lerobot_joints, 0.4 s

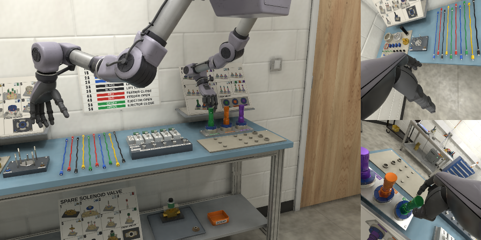R joints 30 14 43 23 -110 -164, 401 -387 1009, 0 1 -100, -90 44 1, 22, tips 15 21 124, 23 73 126, 5 44 74, -11 40 66, -27 38 60. L joints 17 27 85 26 -87 3, 492 451 1140, -37 -5 -93, -93 -7 37, 96, tips 15 12 123, 26 -105 124, 5 -106 125, -16 -106 122, -40 -102 103. Torso joints 780. Base. Camera -441 945 1402, 60 -75 -28, -79 -61 -3
{"right_j1.pos": 30.0, "right_j2.pos": 13.6, "right_j3.pos": 42.8, "right_j4.pos": 22.6, "right_j5.pos": -109.9, "right_j6.pos": -164.0, "right_grip.pos": 23, "right_thumb_x.pos": 15.1, "right_thumb_y.pos": 20.7, "right_thumb_z.pos": 124.2, "right_index_x.pos": 22.8, "right_index_y.pos": 72.6, "right_index_z.pos": 125.7, "right_middle_x.pos": 5.0, "right_middle_y.pos": 43.6, "right_middle_z.pos": 74.1, "right_ring_x.pos": -11.3, "right_ring_y.pos": 40.4, "right_ring_z.pos": 66.2, "right_little_x.pos": -27.0, "right_little_y.pos": 37.6, "right_little_z.pos": 59.7, "left_j1.pos": 17.5, "left_j2.pos": 26.8, "left_j3.pos": 84.6, "left_j4.pos": 26.4, "left_j5.pos": -87.3, "left_j6.pos": 2.6, "left_grip.pos": 100, "left_thumb_x.pos": 15.0, "left_thumb_y.pos": 12.0, "left_thumb_z.pos": 123.1, "left_index_x.pos": 25.9, "left_index_y.pos": -105.4, "left_index_z.pos": 124.4, "left_middle_x.pos": 5.0, "left_middle_y.pos": -106.2, "left_middle_z.pos": 125.3, "left_ring_x.pos": -16.1, "left_ring_y.pos": -106.3, "left_ring_z.pos": 121.7, "left_little_x.pos": -39.7, "left_little_y.pos": -102.0, "left_little_z.pos": 103.2, "t1.pos": 780.3, "forward.pos": 0.0, "left.pos": 0.0, "turn_left.pos": 0.0}

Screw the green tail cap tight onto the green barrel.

{"right_j1.pos": 30.7, "right_j2.pos": 13.4, "right_j3.pos": 41.7, "right_j4.pos": 22.2, "right_j5.pos": -109.5, "right_j6.pos": -163.9, "right_grip.pos": 15, "right_thumb_x.pos": 15.1, "right_thumb_y.pos": 25.7, "right_thumb_z.pos": 124.2, "right_index_x.pos": 22.8, "right_index_y.pos": 67.6, "right_index_z.pos": 125.7, "right_middle_x.pos": 5.0, "right_middle_y.pos": 43.7, "right_middle_z.pos": 73.9, "right_ring_x.pos": -11.4, "right_ring_y.pos": 40.4, "right_ring_z.pos": 65.4, "right_little_x.pos": -27.2, "right_little_y.pos": 37.5, "right_little_z.pos": 59.3, "left_j1.pos": 17.5, "left_j2.pos": 26.9, "left_j3.pos": 84.7, "left_j4.pos": 26.5, "left_j5.pos": -87.3, "left_j6.pos": 2.6, "left_grip.pos": 100, "left_thumb_x.pos": 15.0, "left_thumb_y.pos": 12.0, "left_thumb_z.pos": 123.1, "left_index_x.pos": 25.9, "left_index_y.pos": -105.4, "left_index_z.pos": 124.4, "left_middle_x.pos": 5.0, "left_middle_y.pos": -106.2, "left_middle_z.pos": 125.3, "left_ring_x.pos": -16.1, "left_ring_y.pos": -106.3, "left_ring_z.pos": 121.7, "left_little_x.pos": -39.7, "left_little_y.pos": -102.0, "left_little_z.pos": 103.2, "t1.pos": 780.3, "forward.pos": 0.0, "left.pos": 0.1, "turn_left.pos": 0.0}
